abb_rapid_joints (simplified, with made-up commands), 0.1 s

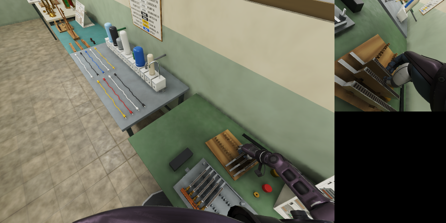R joints -6 54 -20 74 88 -26 -62, 385 -400 76, 9 -14 -99, 84 54 0, 16, tips 13 25 104, 20 53 105, 5 54 105, -9 34 55, -18 32 50. Torso joints 903. Base. Camera 123 1 795, 59 4 -80, 6 -100 0
MoveAbsJ [-5.5,53.7,-20.0,74.1,87.9,-26.3,-61.6], v10, fine, tool0;
g_MoveTo 16.0;
Set_thumb [12.8,24.8,104.3];
Set_index [19.6,53.0,105.1];
Set_middle [5.5,53.8,105.0];
Set_ring [-8.5,34.1,55.1];
Set_little [-18.1,32.4,50.2];
Set_torso [903.2];
Set_base [0.0,0.0,0.0];

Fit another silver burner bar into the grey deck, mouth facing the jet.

MoveAbsJ [-5.3,53.3,-20.3,73.7,87.4,-26.0,-61.7], v30, fine, tool0;
Set_thumb [12.9,25.3,104.4];
Set_index [19.6,52.7,105.1];
Set_middle [5.0,53.4,105.0];
Set_ring [-8.6,34.2,55.0];
Set_little [-17.6,32.3,50.5];
